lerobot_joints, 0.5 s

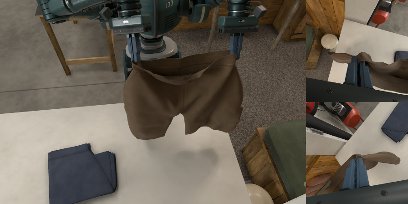R joints 124 30 -81 91 -91 97 98, 508 -109 593, 59 3 -81, -47 -80 -37, 2. L joints 148 41 -119 96 -71 77 48, 510 212 570, 54 -2 -84, 0 -100 3, 3. Torso joints 502. Base. Camera 1025 -118 1086, -57 7 -82, 12 99 0
{"right_j1.pos": 123.5, "right_j2.pos": 29.8, "right_j3.pos": -80.6, "right_j4.pos": 91.4, "right_j5.pos": -91.2, "right_j6.pos": 96.7, "right_j7.pos": 98.0, "right_grip.pos": 2, "left_j1.pos": 148.3, "left_j2.pos": 41.3, "left_j3.pos": -118.8, "left_j4.pos": 95.6, "left_j5.pos": -70.8, "left_j6.pos": 76.6, "left_j7.pos": 48.3, "left_grip.pos": 2, "t1.pos": 501.5, "forward.pos": 0.0, "left.pos": 0.0, "turn_left.pos": 0.0}

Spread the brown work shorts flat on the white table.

{"right_j1.pos": 123.4, "right_j2.pos": 29.5, "right_j3.pos": -81.2, "right_j4.pos": 91.6, "right_j5.pos": -91.2, "right_j6.pos": 97.7, "right_j7.pos": 101.8, "right_grip.pos": 0, "left_j1.pos": 149.1, "left_j2.pos": 41.2, "left_j3.pos": -118.0, "left_j4.pos": 95.4, "left_j5.pos": -73.1, "left_j6.pos": 77.8, "left_j7.pos": 47.8, "left_grip.pos": 5, "t1.pos": 501.7, "forward.pos": 0.1, "left.pos": 0.1, "turn_left.pos": 0.0}
